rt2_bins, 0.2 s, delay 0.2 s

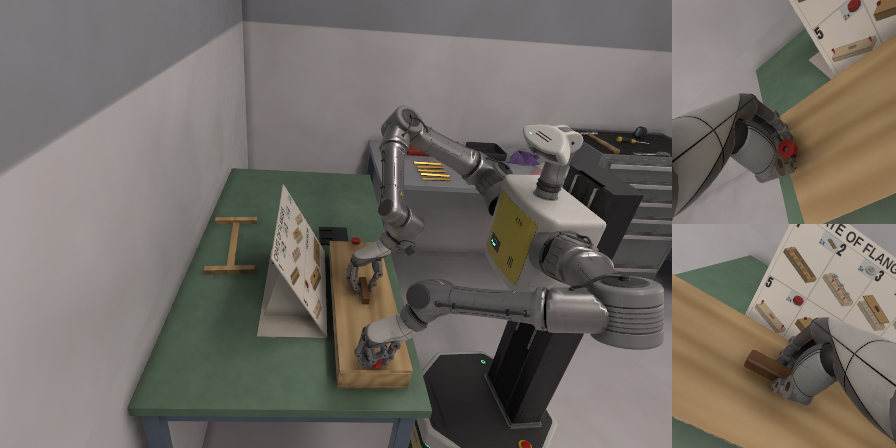R 568 68 82, 1 14 -99, 100 -5 1, 16, tips 16 33 134, 25 65 135, 7 66 135, -10 66 130. L 579 340 85, 0 2 -100, -100 2 0, 24, tips 15 -30 134, 26 -70 135, 7 -70 136, -11 -46 61. Base. Camera 798 1022 866, -12 -85 -51, -99 10 7

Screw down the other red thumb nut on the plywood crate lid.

0 128 128 128 128 128 128 253 128 128 128 128 128 128 128 128 128 128 128 128 128 127 128 128 128 128 233 128 133 130 128 125 129 128 125 129 128 127 127 128 128 128
